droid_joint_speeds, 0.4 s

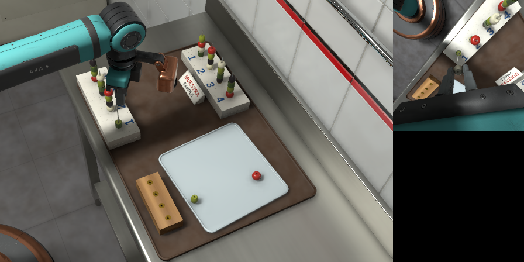R joints 11 -5 95 2 93 39, 581 -95 167, -4 5 -100, 77 64 0, 21. Camera 109 -810 1132, 44 42 -79, 74 -67 5

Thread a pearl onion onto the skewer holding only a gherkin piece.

[-0.01, -0.01, 0.01, 0.00, 0.00, 0.01, 0.82]
